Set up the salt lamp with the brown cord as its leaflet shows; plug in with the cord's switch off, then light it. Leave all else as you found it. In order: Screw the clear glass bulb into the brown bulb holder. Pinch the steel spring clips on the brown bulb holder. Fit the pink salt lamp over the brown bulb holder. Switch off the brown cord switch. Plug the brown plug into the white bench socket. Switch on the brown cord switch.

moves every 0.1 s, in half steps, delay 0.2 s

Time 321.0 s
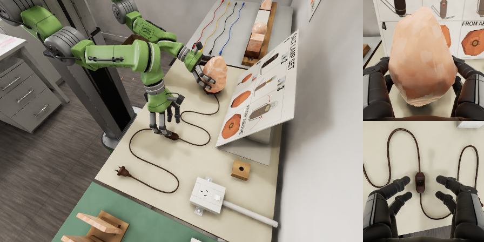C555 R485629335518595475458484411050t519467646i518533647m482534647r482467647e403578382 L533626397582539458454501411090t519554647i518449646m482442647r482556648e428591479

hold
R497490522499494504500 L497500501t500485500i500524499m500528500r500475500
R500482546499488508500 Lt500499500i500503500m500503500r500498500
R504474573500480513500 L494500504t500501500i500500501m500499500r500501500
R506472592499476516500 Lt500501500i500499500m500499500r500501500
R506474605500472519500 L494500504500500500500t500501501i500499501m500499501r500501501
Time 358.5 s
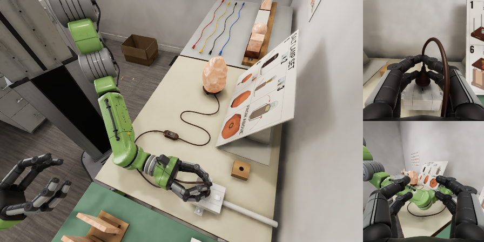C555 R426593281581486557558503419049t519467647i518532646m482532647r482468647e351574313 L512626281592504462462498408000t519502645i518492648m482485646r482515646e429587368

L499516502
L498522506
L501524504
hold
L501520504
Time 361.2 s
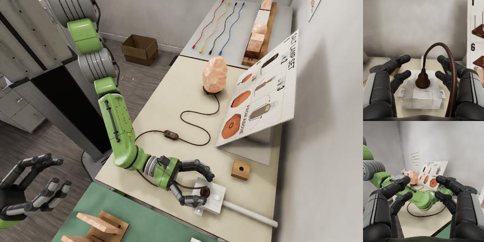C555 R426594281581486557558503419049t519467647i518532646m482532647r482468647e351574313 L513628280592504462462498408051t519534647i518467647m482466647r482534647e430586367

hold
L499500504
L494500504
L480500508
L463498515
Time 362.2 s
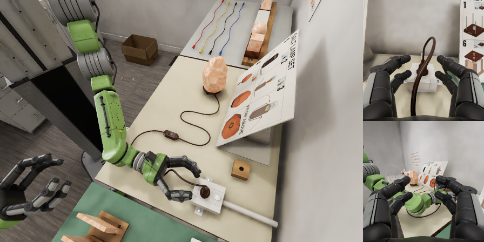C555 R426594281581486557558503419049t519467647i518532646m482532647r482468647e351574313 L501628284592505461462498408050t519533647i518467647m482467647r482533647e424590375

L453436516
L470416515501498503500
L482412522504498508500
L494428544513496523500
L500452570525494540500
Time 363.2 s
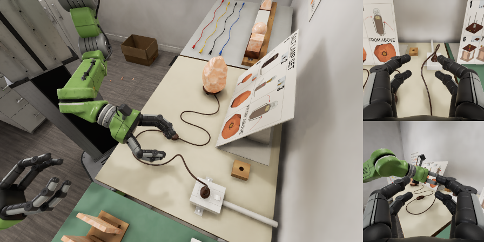C555 R426594281581486557558503419049t519467647i518532646m482532647r482468647e351574313 L485606307584546471464506407050t519533647i518467647m482467647r482533647e417590399

Re500502500 L505554580531498554500e506480489
L505560575527498551500
L503562566525498546500
L502552551518500535500
L503536535511500523500
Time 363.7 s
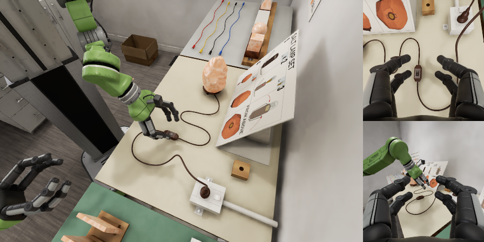C555 R426593281581486557558503419049t519467647i518532646m482532647r482468646e351574313 L485619328551585490460513409050t519533647i518467647m482467647r482533647e417586400

L503518518507500511500
L500506506
hold
L497498501500498500500
hold
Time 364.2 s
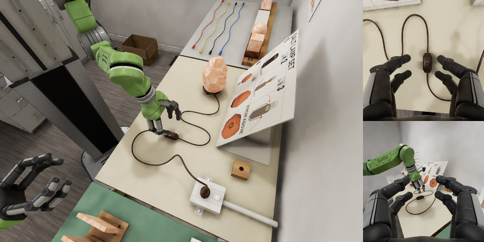C555 R426594281581486557558503419049t519467647i518532646m482532647r482468647e351575313 L485628336534594498457514411050t519533647i518467647m482467647r482533647e419585397

L499498502
L503502505
L513514517
L525526527501498498500
L525534527
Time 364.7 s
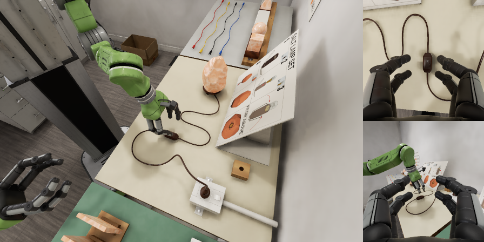C555 R426594281581486557558503419049t519467647i518532646m482532647r482468647e351575313 L485628336534594499458514410050t519533647i518467647m482467647r482533647e419585397

L517538520
L506532513
L500520506
L497494501
L496468499
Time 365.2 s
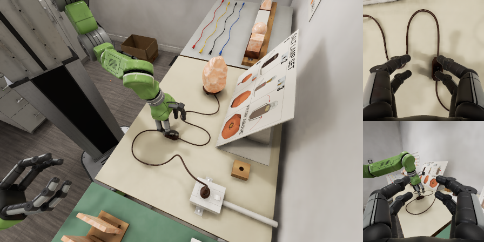C555 R426594281581486557558503419049t519467647i518532646m482532647r482468647e351575313 L490636341534594499459515410050t519533647i518467647m482467647r482533646e418587399

L486444485
L475434475
L475442473
L480458479
L487478487
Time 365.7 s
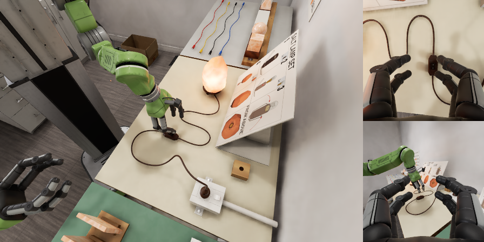C555 R426594281581486557558503419049t519467647i518532646m482532647r482468647e351575313 L488627338535594499459514410050t519533647i518467647m482467647r482533647e419585398

hold
L499498502
hold
hold
hold
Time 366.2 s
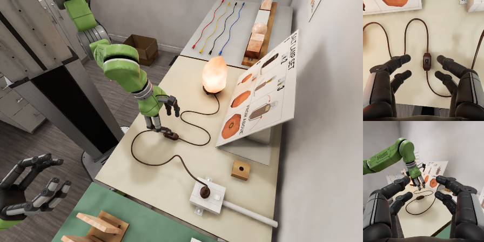C555 R426594281581486557558503419049t519467647i518532646m482532647r482468647e351575313 L485622335535594499459515410050t519533647i518467647m482467647r482533647e420583396

hold
hold
hold
hold
hold
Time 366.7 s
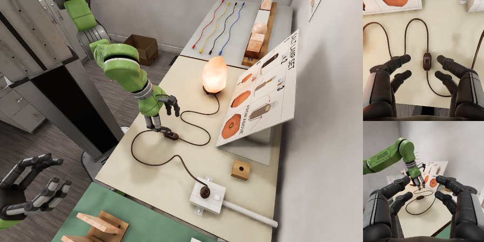C555 R426594281581486557558503419049t519467647i518532646m482532647r482468646e351575313 L485622335534594499459515410050t519533647i518467647m482467647r482533647e420583396

hold
hold
hold
hold
hold
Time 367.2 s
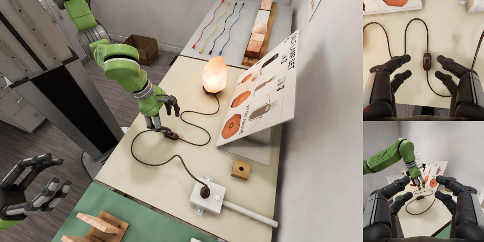C555 R426594281581486557558503419049t519467647i518532646m482532647r482468646e351575313 L485622335534594499459515410050t519533647i518467647m482467647r482533647e420583396

done
